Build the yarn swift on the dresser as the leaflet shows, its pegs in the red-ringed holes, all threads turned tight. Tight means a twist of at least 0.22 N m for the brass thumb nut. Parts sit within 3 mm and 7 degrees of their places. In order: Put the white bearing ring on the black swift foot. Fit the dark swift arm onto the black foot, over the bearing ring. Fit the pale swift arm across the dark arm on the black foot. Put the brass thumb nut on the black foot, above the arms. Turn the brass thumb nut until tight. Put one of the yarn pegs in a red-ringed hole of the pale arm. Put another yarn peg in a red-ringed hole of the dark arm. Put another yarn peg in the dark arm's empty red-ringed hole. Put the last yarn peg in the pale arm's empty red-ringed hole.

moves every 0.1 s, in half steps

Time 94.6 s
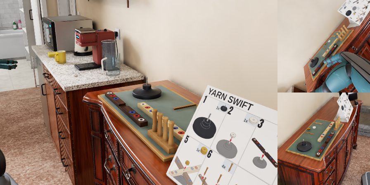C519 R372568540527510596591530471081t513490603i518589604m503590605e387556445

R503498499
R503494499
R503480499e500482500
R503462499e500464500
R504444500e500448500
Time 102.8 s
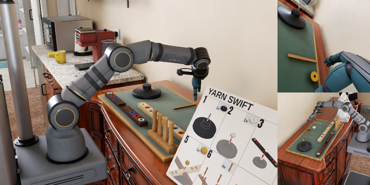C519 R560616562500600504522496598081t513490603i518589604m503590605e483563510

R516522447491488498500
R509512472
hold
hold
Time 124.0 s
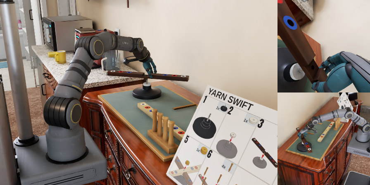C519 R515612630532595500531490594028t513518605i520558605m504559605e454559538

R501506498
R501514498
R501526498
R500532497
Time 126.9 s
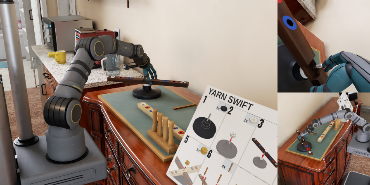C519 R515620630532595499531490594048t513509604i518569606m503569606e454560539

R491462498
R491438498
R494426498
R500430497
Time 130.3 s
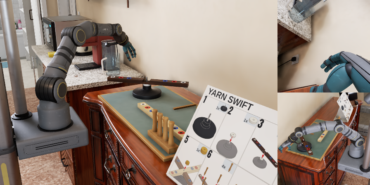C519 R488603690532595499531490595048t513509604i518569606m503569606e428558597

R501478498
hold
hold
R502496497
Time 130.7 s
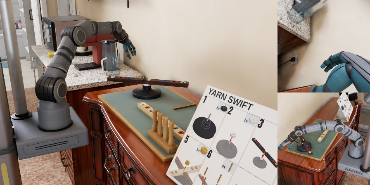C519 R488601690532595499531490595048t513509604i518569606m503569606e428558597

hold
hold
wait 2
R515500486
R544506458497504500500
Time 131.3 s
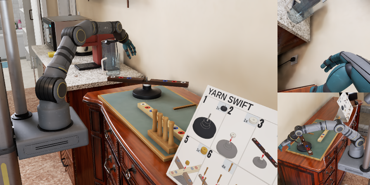C519 R489601690532595499531490595048t513509604i518569606m503569606e428558597

R592512409496508499500e521480468
R638518351494514501500e528470449
R674522285496520499500e531462428
R688524221497530500500e529456410
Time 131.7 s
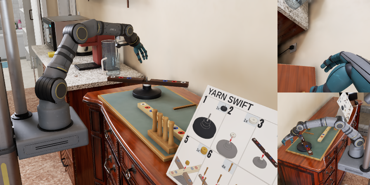C519 R508603669532595495537492593048t513509604i518569606m503569606e432553589

R681528164500540497500e519454397
R649532120502548494500e506454390
R601536097502556491500e488458389
R547540097500562490500e473462395
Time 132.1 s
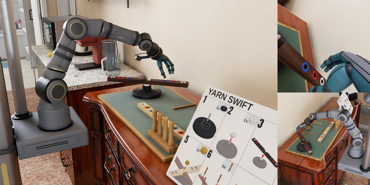C519 R535609609532594488559490580048t513509604i518569606m503569606e434545571

R494542125496564492500e462468410
R454544175495560494500e455476427
R431542243494550498500e456482445
R434536320496538499500
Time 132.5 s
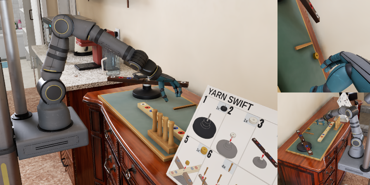C519 R531616550530592476583487555048t513509604i518569606m503569606e427541557

R454524394496524502500
R478514452
hold
hold
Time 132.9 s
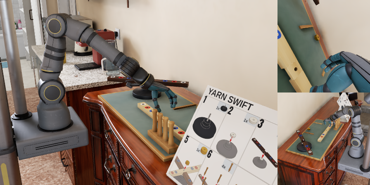C519 R525619537527592472588489546048t513509604i518569606m503569606e425540554

hold
hold
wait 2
R500500503
hold
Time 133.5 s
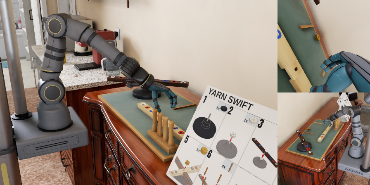C519 R525619537526592471588489546048t513509604i518569606m503569606e425540555

R500500503
R502500501
hold
hold
R503516500
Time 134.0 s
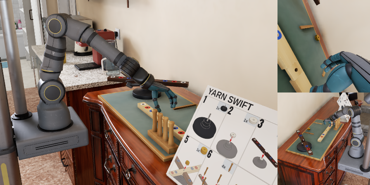C519 R525619537526592471588489546048t513509604i518569606m503569606e425540555

R504532498
R506554495
R505566494
R504564495
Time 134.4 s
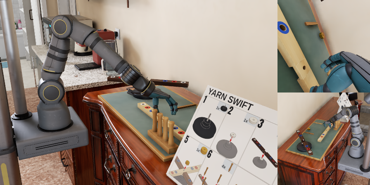C519 R525628536526592471588489546048t513509604i518569606m503569606e429541555

R502556497500500497500
R501540498
R502530501
hold
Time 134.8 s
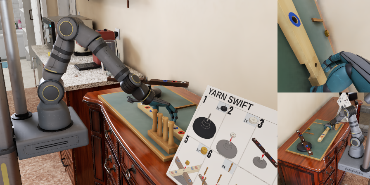C519 R526635536527592471588488546048t513509604i518569606m503569606e435543556

R500508500
hold
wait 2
Rt500503500i499497500m500497500
Rt500505500i499495500m500495500
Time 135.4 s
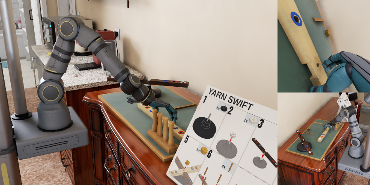C519 R525635536527592471588488546046t512510604i518568606m503568606e435543556

Rm500495500
Ri500495500m500494500
R503500500t501504500i500494500m500494500
Rt501504500i500494500m500494500
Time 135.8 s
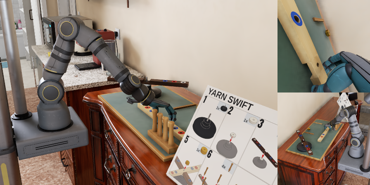C519 R525635536527592471588488546036t512513604i517562606m503562606e435543556

Rt501505500i500494500m500494500
Rt501504500i500499499m500500499
Rt501501500i500498499m500499499
Rt501513498i500490498m500495498
Rt503526493i500482495m500490497
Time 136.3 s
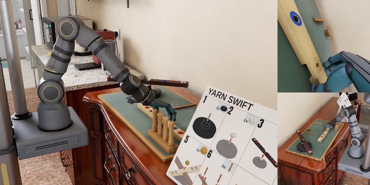C519 R526635536527592471588488546031t512515605i517559605m503559605e435543556

Rt504535488i499477492m501487496
R503498500502500501500t504534487
R503490500506500505500t504535487i499477491m501487496
R504478498513500510500
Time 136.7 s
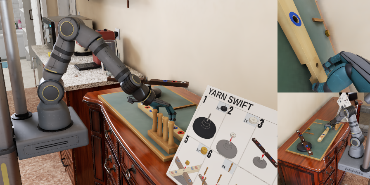C519 R526635536527592472588489546028t512517604i516557605m504558605e435543556

R504462498519500514500
R502448497521502515500
R502422497515506513500
R500398500507508508500
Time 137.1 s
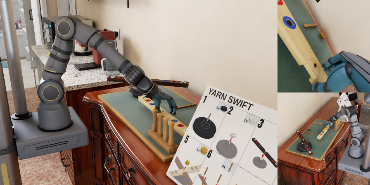C519 R526625536518597482590491544028t512517605i517557605m504557605e433543555

R498378513503510502500
R492376531500510500500
R486394562502516501500
R479420592500522503500
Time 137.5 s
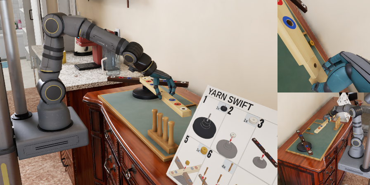C519 R524606543516597482592492537028t512517605i517557605m504557605e422539554

R476448614502530501500
R475466625500534500500
R474480630498536499500
R474488633498536499500
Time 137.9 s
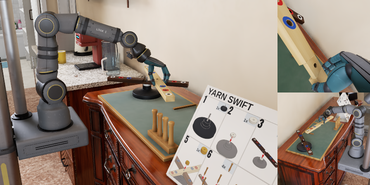C519 R520600561512597479597492522028t512516605i517557605m504557605e414538553

R473494634501534498500
R473498637501532498500
R473498637501530498500
R473500637500530500500
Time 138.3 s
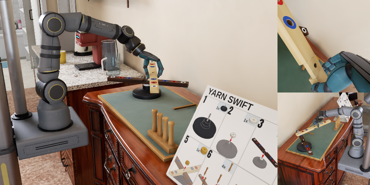C519 R514600587508597476600492501028t512516605i517557605m504557605e416538557

R472500636503530500500
R472500636503530500500
R471500633503532500500
R473504627502534501500
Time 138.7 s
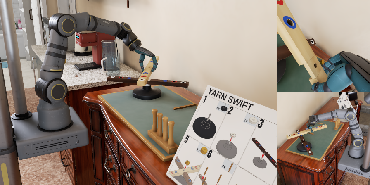C519 R509600610504597476598491483028t512516605i517557605m504557605e424541568

R478522608500528500500
R481540586500518500500
R488548553
R493546527t503535486
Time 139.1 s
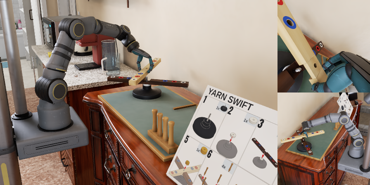C519 R506606624501597475596491472028t512516605i517557605m504557605e430547580

R498530509
hold
hold
hold
hold
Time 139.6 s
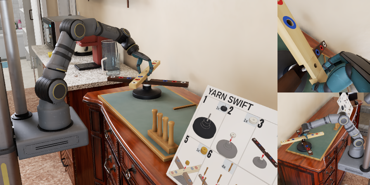C519 R506609625502597475596491473028t512517605i517557605m504557605e431548581

hold
R501498496
hold
R501498496
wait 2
R504504498497500500500
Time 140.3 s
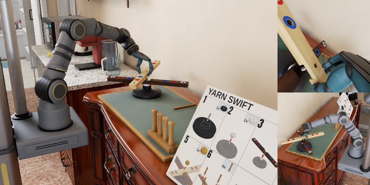C519 R506609624502597475596491473028t512517605i517557605m504557605e431548581

R507508498494498501500
R507514498
R504514498
R501514498
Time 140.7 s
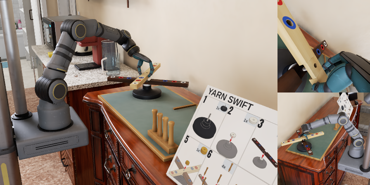C519 R507611624501596473596491474028t512517605i517557605m504557605e432549582

R500514497
R500512497
R501510498
R501508498
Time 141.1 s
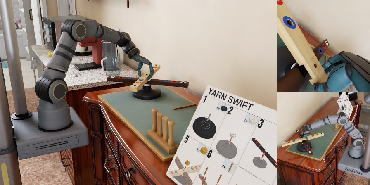C519 R507614624502596473596491474028t512517605i517557605m504557605e432549583

R501506498
R501504498
hold
hold
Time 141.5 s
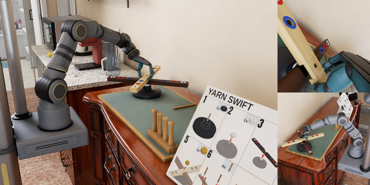C519 R507615624501596473596491474028t512517605i517557605m504557605e432549583

hold
R501504498
R501510498502500501500
R501518498
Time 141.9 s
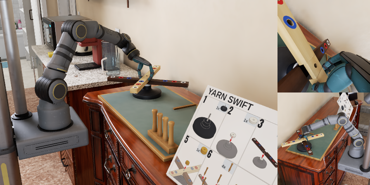C519 R507615624501596473596491474028t512517605i517557605m504557605e432549583

R501520498
R500520497
R498518499
hold
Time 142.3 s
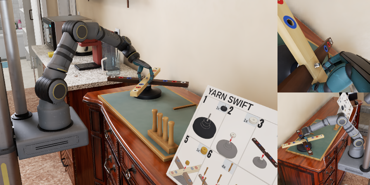C519 R507619624501596473596492474028t512517605i517557605m504557605e433550584

Ri500478492m499489496
R501500498
hold
hold
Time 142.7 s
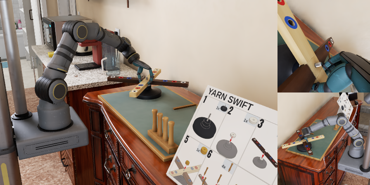C519 R506620624501596473596492474028t512517604i516557605m502557605e433550584

Rt501519495i501488496m501494498
Rt500499500i500499500m501500500
Ri500501500m500501500
Rt500499500i499502500m500502500
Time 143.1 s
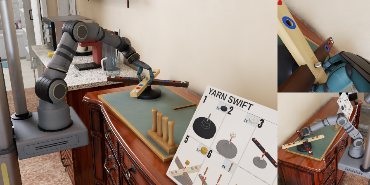C519 R507620624501596473596492474031t512514605i517558606m503558605e433550584

Rt500499500i500502500m500502500
Rt500498500i500503500m500503500
Rt501494500i500508500m500508500
Rt501491500i500513500m500512500
Ri501510500
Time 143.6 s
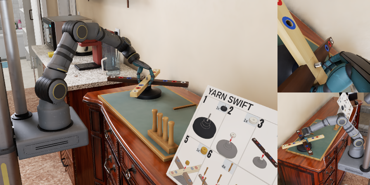C519 R507620624501596473596492474044t512509605i517566606m503566606e433550584

Rt500496500
hold
hold
Rt500501500
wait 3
R502490501
R501474506
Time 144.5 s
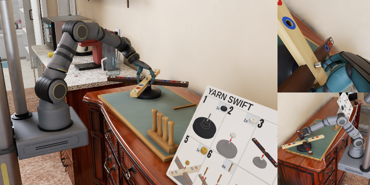C519 R507620624501596473596492474054t513506605i518572606m503572605e433550584

R509454502502494501500
R521438488504484501500
R541444465508472503500
R558466446510464503500
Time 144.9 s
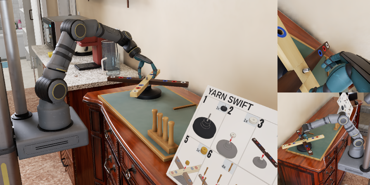C519 R509611623502597475598493481054t513506605i518572606m503572605e431548580

R574494430511460506500
R589510419512460507500
R600516412512460507500
R605516408511460506500
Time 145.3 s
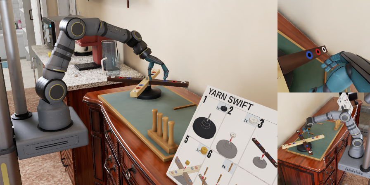C519 R523611611503598482600497504054t513506605i518572606m503572605e433545572

R603518407511460506500
R603518407511462506500
R603520407511462506500
R605518408511460506500
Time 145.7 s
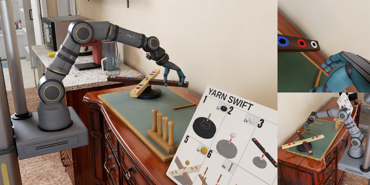C519 R538614598503599489597500523054t513506605i518572606m503572605e444549564

R605518408512460504500
R606518407514460505500
R596520414512464504500
R579522427509468504500
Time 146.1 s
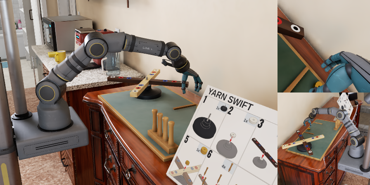C519 R558618581501600497588501547054t513506605i518572606m503572605e460562552

R555526449506476502500
R534530468
R518528486
hold
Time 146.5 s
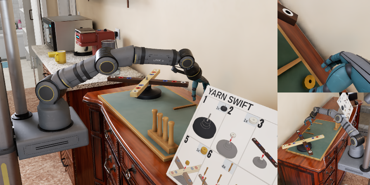C519 R566623574500600500583501556054t513506605i518572606m503572605e468574549

hold
hold
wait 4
R499500502
hold
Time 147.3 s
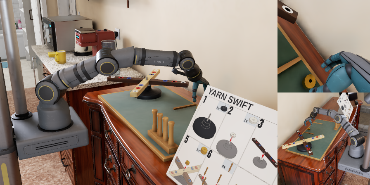C519 R566624574500600499583500556054t513506605i518572606m503572605e468575549

hold
hold
R500516500
R500534500503500500500
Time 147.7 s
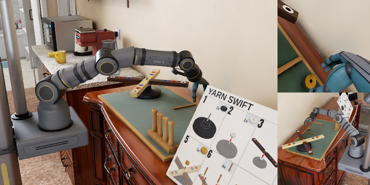C519 R566624574500600499583500556054t513506605i518572606m503572605e468575549

R500550500
R500552500
R498544499
R498534499
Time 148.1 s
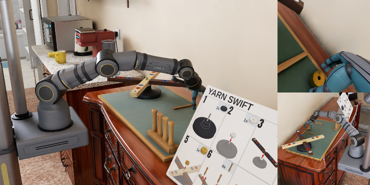C519 R566633574500600501583500556054t513506605i518572606m503572605e468576548

R500518500
hold
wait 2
Rt500502500i500498500m501497500
Rt500504500i500496500m501495500
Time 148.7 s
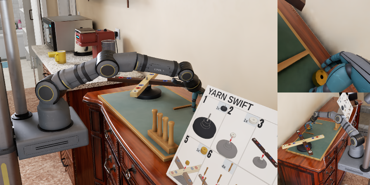C519 R566635574500600501583499556054t513506605i518572606m503572605e469577547

Rt500504500m500495500
Rt500504500i500496500m500495500
Rt500504500i500495500m500495500
Rt500504500i500495500m500495500
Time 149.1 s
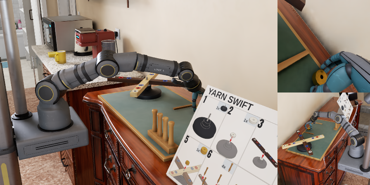C519 R566635574500600501583499556043t513511605i518567606m503565606e469577547

Rt500504500i500495500m500494500
Rt500504500i500494500m500494500
Rt500504500i500494500m500494500
Rt500505500i500494500m500494500
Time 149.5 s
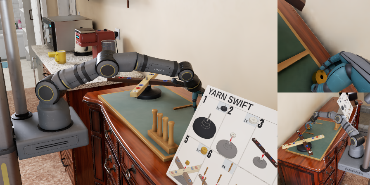C519 R566635574500600501583499556032t513515605i518560606m504559606e469577547

Rt500505500i500494500m500499500
Rt500501500
Rt500506499i500496499m500497499
Rt501513497i500493497m500495498
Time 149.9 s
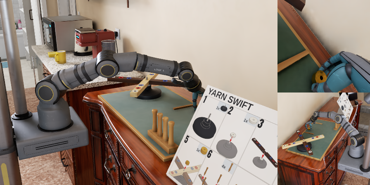C519 R566635574500600501583499556028t513516605i518557606m503557606e469577547

R500498500500498500500t501510498i500495498m500496499
R498484499500496500500t501511497i500494498
R496468499500492500500t500511498m500496499
R485448504500480500500
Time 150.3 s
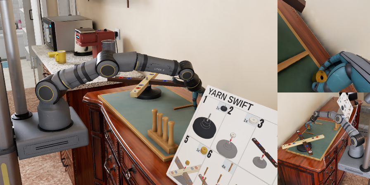C519 R566634574500600501582500557026t513518604i518556605m503557606e469576547

R473438513500468500500m500495498
R463444523500460500500i499493498
R459456529500456500500t501513497i499492498m501494498
R454470538500454500500t501515497i499491498
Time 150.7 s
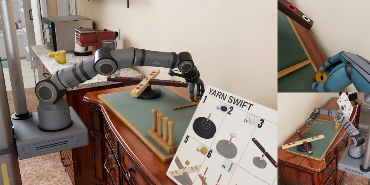C519 R560624577500600500568499573026t513518604i518556605m503556605e467574546

R451476543500452500500t501516496
R446478550500452500500m500494498
R442478554499452502500
R440478558500452503500
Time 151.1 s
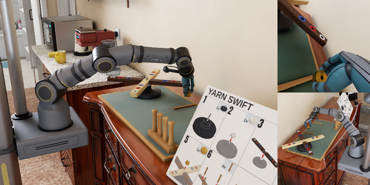C519 R552620585500600500546500589025t513519604i518556605m503557605e465571546

R439476559502452501500
R438478556502452501500
R438478556500452500500
R438478556500450500500
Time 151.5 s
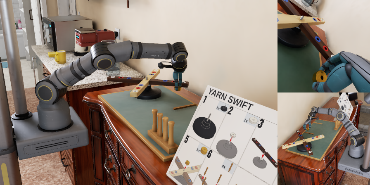C519 R541617595500600500519500598025t513519604i518556605m503557605e464569547

R440476558500452500500
R440476558500452500500
R440476558500452500500
R438478556500452500500
